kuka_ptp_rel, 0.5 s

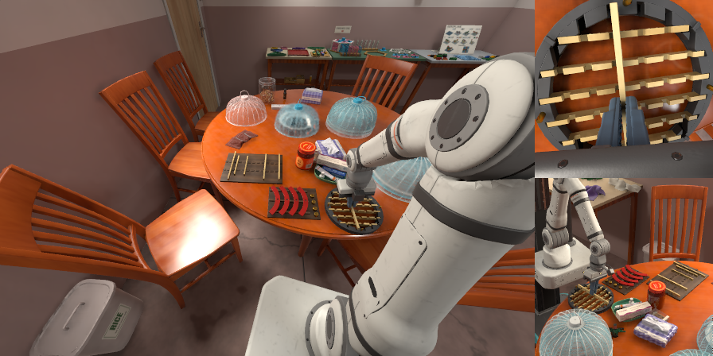R joints -2 13 127 -18 39 3, 460 -33 39, 4 -20 -98, 21 -96 20, 5. Torso joints 325. Camera 1 171 597, 66 18 -73, 26 -96 0

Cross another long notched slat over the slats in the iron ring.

PTP_REL {A1 0.94, A2 0.36, A3 0.09, A4 3.76, A5 -0.97, A6 -3.72}
GRIP(0.0)
